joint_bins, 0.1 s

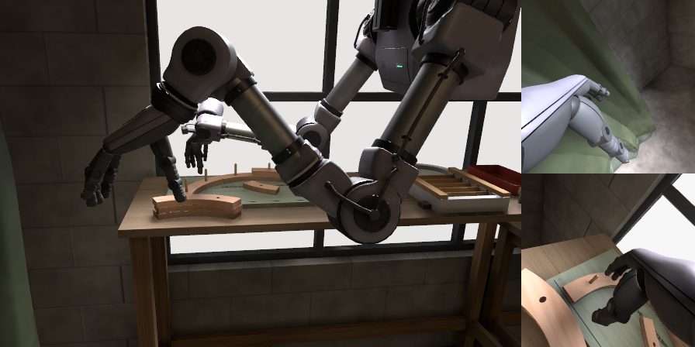R joints 26 7 72 -24 -78 58, 588 -416 123, 1 1 -100, 51 -86 0, 70, tips 15 4 125, 24 89 126, 5 89 125, -15 89 122, -37 89 109. L joints 23 15 117 14 -102 7, 529 328 291, 0 0 -100, -100 0 0, 96, tips 15 12 123, 26 -105 124, 5 -106 125, -16 -106 122, -40 -102 103. Torso joints 779. Base. Camera 340 886 493, 2 -96 -29, -100 -2 1

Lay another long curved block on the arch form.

131 120 117 115 121 155 185 128 128 128 128 128 128 128 128 128 128 128 128 128 128 128 128 128 128 128 128 128 255 128 128 128 128 128 128 128 128 128 128 128 128 128 128 128 128 128 128 128
